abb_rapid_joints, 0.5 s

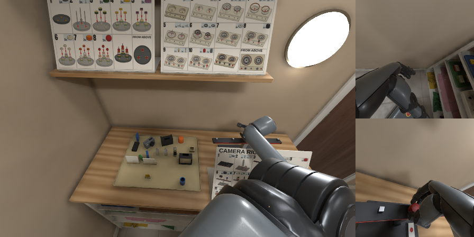R joints -37 32 32 110 18 -65 52, 244 -680 1057, 1 1 -100, 35 -94 0, 20, tips 17 29 123, 25 64 123, 6 68 124, -13 42 57. L joints -28 6 9 74 61 -35 20, 246 303 725, 26 -76 -60, -49 -64 59, 96, tips 17 13 122, 29 -106 123, 6 -107 125, -18 -107 121. Torso joints 893. Base. Head -40 42. Camera 116 -54 1654, 57 -48 -67, -64 -77 0
T_ROB_R: MoveAbsJ [-37.3,32.2,32.5,109.7,18.4,-64.6,51.6], vmax, fine, tool0;
T_ROB_R: g_MoveTo 20.3;
T_ROB_R: Set_thumb [17.4,29.4,122.8];
T_ROB_R: Set_index [25.1,64.1,123.5];
T_ROB_R: Set_middle [5.6,68.3,124.1];
T_ROB_R: Set_ring [-13.5,42.0,56.9];
T_ROB_L: MoveAbsJ [-27.8,6.2,9.5,74.3,60.7,-34.7,19.7], vmax, fine, tool0;
T_ROB_L: g_MoveTo 96.0;
T_ROB_L: Set_thumb [16.9,12.7,121.9];
T_ROB_L: Set_index [29.1,-106.0,123.5];
T_ROB_L: Set_middle [5.6,-106.9,124.6];
T_ROB_L: Set_ring [-18.0,-107.0,121.0];
Set_torso [892.5];
Set_base [0.0,0.0,0.0];
Set_head [-39.9,41.9];

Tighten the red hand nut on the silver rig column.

T_ROB_R: MoveAbsJ [-33.7,30.6,32.1,109.1,12.3,-71.9,60.0], vmax, fine, tool0;
T_ROB_R: g_MoveTo 5.6;
T_ROB_R: Set_thumb [21.0,61.2,109.1];
T_ROB_R: Set_index [24.3,50.0,118.3];
T_ROB_R: Set_middle [5.6,50.8,116.6];
T_ROB_R: Set_ring [-13.3,41.3,57.6];
T_ROB_L: MoveAbsJ [-27.9,6.2,9.5,74.3,60.9,-34.7,19.4], vmax, fine, tool0;
